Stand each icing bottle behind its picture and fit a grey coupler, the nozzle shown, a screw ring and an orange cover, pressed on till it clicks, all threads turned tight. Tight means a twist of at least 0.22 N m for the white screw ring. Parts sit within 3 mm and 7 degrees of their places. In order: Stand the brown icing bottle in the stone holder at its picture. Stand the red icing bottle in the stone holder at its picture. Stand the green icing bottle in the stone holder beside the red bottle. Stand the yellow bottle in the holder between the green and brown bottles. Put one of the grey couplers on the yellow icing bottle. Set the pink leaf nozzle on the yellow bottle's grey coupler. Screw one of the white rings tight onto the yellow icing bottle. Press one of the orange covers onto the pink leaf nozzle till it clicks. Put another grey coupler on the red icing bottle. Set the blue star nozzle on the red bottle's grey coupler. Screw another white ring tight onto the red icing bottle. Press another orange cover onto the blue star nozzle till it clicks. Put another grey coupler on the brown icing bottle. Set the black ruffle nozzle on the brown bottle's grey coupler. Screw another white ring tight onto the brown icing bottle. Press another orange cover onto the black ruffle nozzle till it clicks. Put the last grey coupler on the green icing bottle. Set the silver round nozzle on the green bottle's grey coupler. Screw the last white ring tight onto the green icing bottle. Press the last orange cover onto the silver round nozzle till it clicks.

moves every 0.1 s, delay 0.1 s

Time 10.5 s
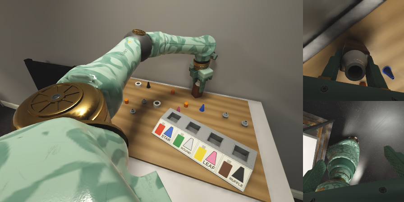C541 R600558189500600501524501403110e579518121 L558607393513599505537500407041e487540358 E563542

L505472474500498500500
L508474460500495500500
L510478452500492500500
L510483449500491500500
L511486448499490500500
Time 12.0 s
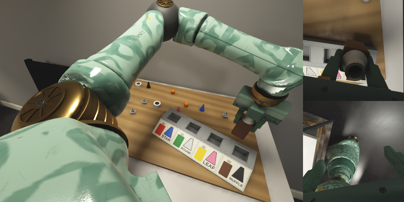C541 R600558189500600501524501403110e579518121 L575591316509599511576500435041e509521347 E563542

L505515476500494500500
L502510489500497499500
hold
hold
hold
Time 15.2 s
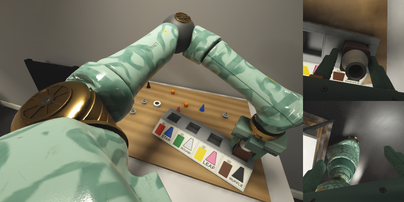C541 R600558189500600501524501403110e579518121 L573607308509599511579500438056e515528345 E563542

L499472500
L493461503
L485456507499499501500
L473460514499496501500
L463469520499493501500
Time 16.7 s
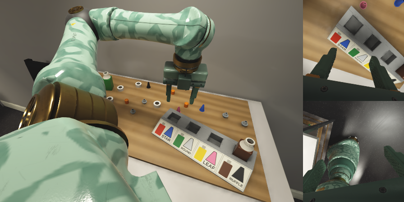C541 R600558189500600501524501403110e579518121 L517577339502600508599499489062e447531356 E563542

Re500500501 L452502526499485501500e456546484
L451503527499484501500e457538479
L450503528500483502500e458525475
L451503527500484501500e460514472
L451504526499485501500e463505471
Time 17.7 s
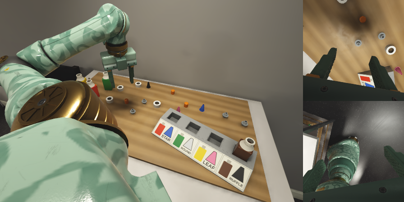C541 R600558189500600501524501403110e579518121 L467581368499600503589500545062e409548329 E563542

L451507527500484500500e487501481
R500500500 L453508526499485500500e492506487
L453509526499485500500e495508491
L452511526500485500500e498509495
L452512526500484500500e500511498
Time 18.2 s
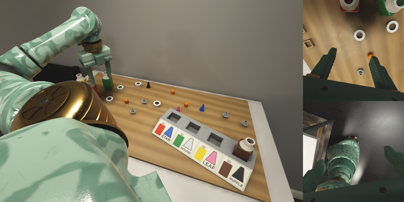C541 R600558189500600501524501403110e579518121 L441586382500600501573500568062e405550322 E563542

L455513525500485500500e504511502
L464515520500487500500e504510503
L474514514500490501500e504509503
L486508507
L495503503
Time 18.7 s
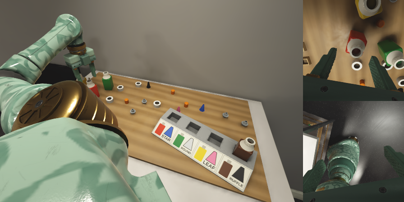C541 R600558189500600501524501403110e579518121 L425592391500600499558500581062e406555323 E563542

hold
hold
L501503501500503500500
L503508503500506500500
L503513503
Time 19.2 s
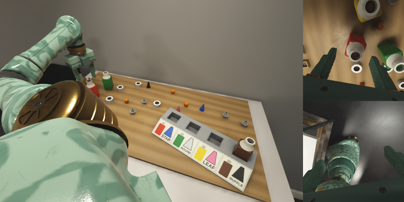C541 R600558189500600501524501403110e579518121 L425594392500600500562500579062e407556324 E563542

L501518501
L500524500e504518497
L500526499e505520498
L500522500
L500516500
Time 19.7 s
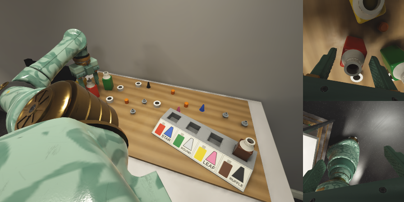C541 R600558189500600501524501403110e579518121 L425606392500600500562501578062e409563323 E563542

L500508499
L500502499
hold
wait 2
L500499500500501499476
hold
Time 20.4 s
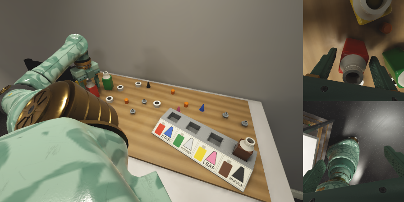C541 R600558189500600501524501403110e579518121 L425608392500600500562500578062e409565322 E563542

L500500500500500500500
hold
hold
L500500500500500500496
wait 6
L503490499
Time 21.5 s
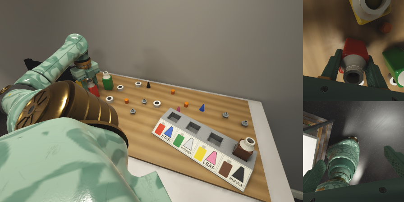C541 R600558189500600501524501403110e579518121 L425608392500600500563500578041e409565323 E563542

L509481496e497490501
L523477490500505500500e496488500
L536479484500511500500e497488502
L544483480500516500500e497489501
L547488479499520500500e501493505
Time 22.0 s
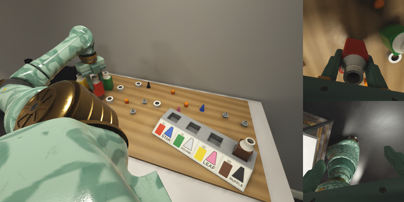C541 R600558189500600501524501403110e579518121 L440598386499600501573500568041e407559323 E563542

L547491479499522499500
L547492479499523499500
L548493479499523499500e508493514
L548494479500523499500e512496517
L548495479500523500500e515495520
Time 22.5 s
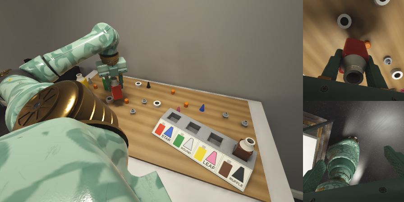C541 R600558189500600501524501403110e579518121 L465594375500600500595500532041e411556329 E563542

L548496479500523500500e519493523
L548497479499523499500e521491524
L548497479499522499500e524491525
L548497478500523499500
L548498479500523499500
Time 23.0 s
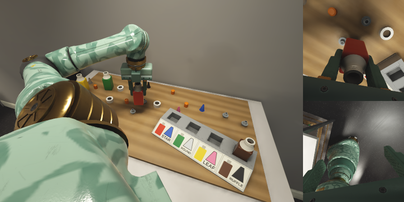C541 R600558189500600501524501403110e579518121 L491593363500600500600500491041e422551342 E563542

L548499479500523499500
L548499479500523500500
L548501479500522500500
L547502479499522499500
L537504484499519499500
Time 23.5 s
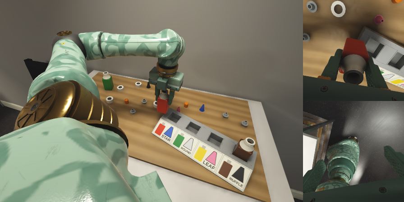C541 R600558189500600501524501403110e579518121 L516594352499600500587501451041e444538355 E563542

L526505489500514499500
L514503494500507499500
L505501498500502499500
hold
hold
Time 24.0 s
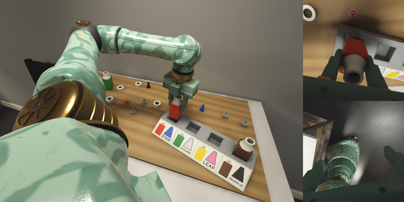C541 R600558189500600501524501403110e579518121 L524596348500600500580500440041e452535357 E563542

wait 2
L498501500500501500500
L497505500500502500500
L497509499500502500500
L499512499
L499516500
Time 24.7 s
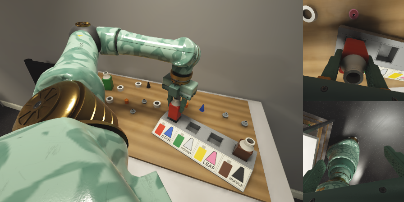C541 R600558189500600501524501403110e579518121 L523599348500600500579500438041e451536357 E563542

L500518500
L500515500
L499510500
hold
hold
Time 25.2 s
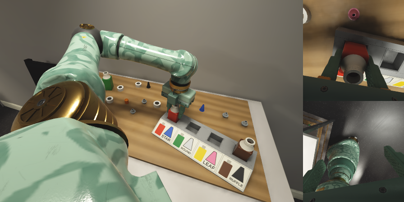C541 R600558189500600501524501403110e579518121 L523606349500600500579500438041e452537358 E563542

hold
L500500500500500500515
hold
hold
hold
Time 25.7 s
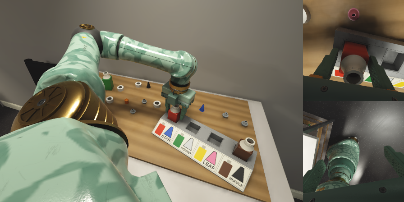C541 R600558189500600501524501403110e579518121 L523606349500600500579500438056e452537357 E563542

L499499499
hold
L500499500
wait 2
L500487500500500500506
L499474500
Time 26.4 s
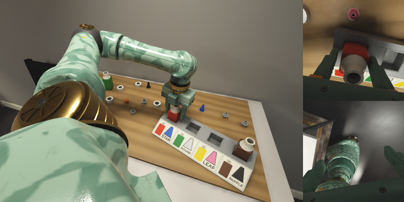C541 R600558189500600501524501403110e579518121 L523606348500600500579500438056e451537357 E563542

L496461502
L491454506
L482455513500498501500
L473461520500496501500
L466470526500493500500
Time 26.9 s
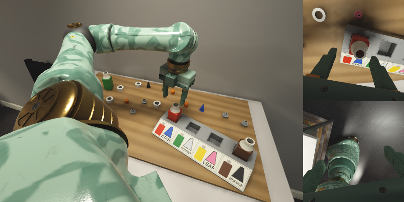C541 R600558189500600501524501403110e579518121 L517584353500600500580500440062e443537355 E563542

L461477529500491500500e474516488
L459484531500491501500e476519487
L458489532500491501500
L457493532500491501500
L455496533500491501500e478503487
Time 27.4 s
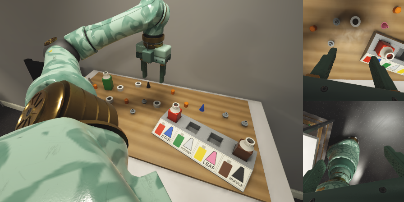C541 R600558189500600501524501403110e579518121 L496574369501600500588499453062e430546348 E563542

L456498533500490501500e479497487
L456501533501490501500e480496487
L456503533501491501500e484496489
Re500500500 L455505532500491501500e487493490
L456508532500490501500e490495492
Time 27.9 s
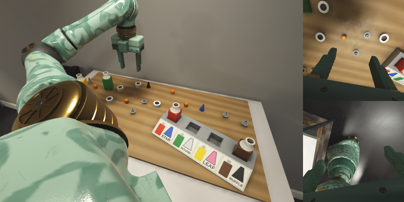C541 R600558189500600501524501403110e579518121 L473574386501600499595499468062e421544342 E563542

L457510533501490501500e494501495
L457513532501491501500e497506499
L457517531501491501500e500507500
Re500500500 L460522530501491500500e504508502
L464526527501491501500e506508504
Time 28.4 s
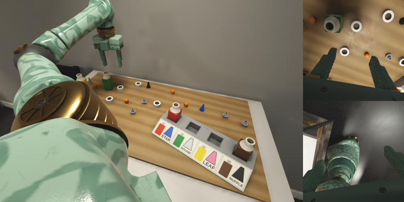C541 R600558189500600501524501403110e579518121 L451581403501600499599499485062e420546341 E563542

L474527519501492501500e504506503
L484524511501494501500e502505501
L493514505e501504501
L498505502
hold
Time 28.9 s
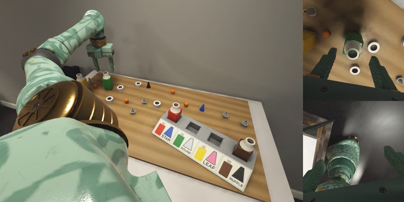C541 R600558189500600501524501403110e579518121 L441592411500600500600500496062e421548342 E563542

hold
L499512499
L499524499500499500500
L499528500
L500527500
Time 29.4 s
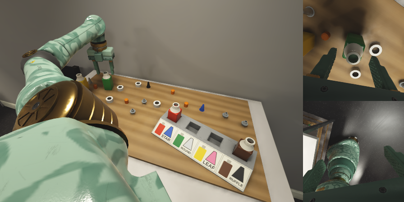C541 R600558189500600501524501403110e579518121 L441599411500600500600500496062e421550341 E563542

L500522500e501508499
L500515499
L500508499
hold
hold
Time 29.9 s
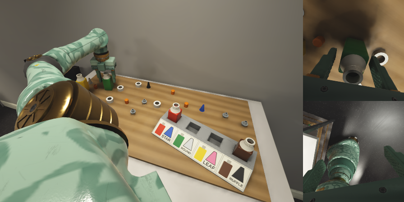C541 R600558189500600501524501403110e579518121 L441608411500600500600500496062e421552341 E563542

hold
hold
L500499500500500500476
hold
hold
hold
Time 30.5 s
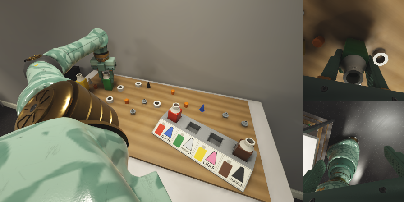C541 R600558189500600501524501403110e579518121 L441608411500600500600500496042e421552341 E563542

hold
L499500500500500500496
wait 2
L503489498
L507478494
L518471486500502500500
L529469479500503500500
L535471474499505500500e495495496
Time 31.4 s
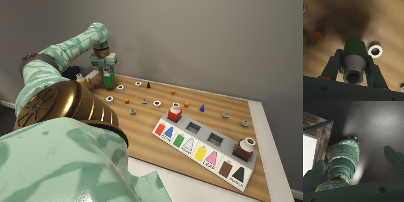C541 R600558189500600501524501403110e579518121 L446599407500600501600500495042e419550339 E563542

L537474472499506499500e496496497
L538477472499507499500e499495500
L538479471499507500500
L539480471499507500500
L540481470499507500500
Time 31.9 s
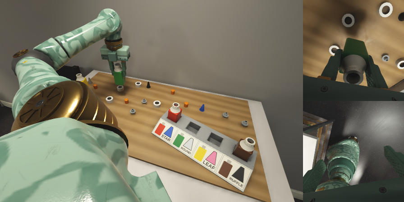C541 R600558189500600501524501403110e579518121 L466586392500600500599500483042e418546339 E563542

L541482469500507499500e509493509
L541484469500507499500e513494510
L541485470499507500500e518492514
L542486470499506500500
L542487469500506499500
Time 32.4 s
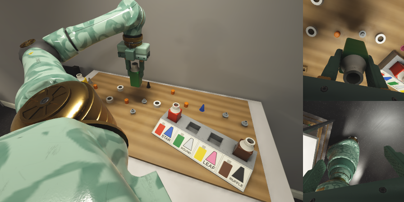C541 R600558189500600501524501403110e579518121 L487578376499600500596501471042e426541346 E563542

L542489468500507499500
L542491468499507500500
L542493468499507500500
L542496469500507500500
L542498468500507499500
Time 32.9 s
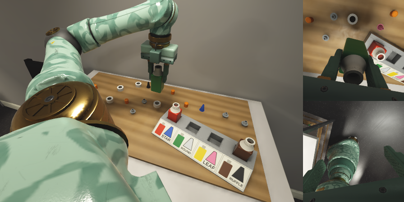C541 R600558189500600501524501403110e579518121 L510573359499600500591501459042e442537354 E563542

L542502468499507499500
L541507469499507499500e541492511
L539514471500506500500e541495507
L537520473500506499500
L530531477500507499500
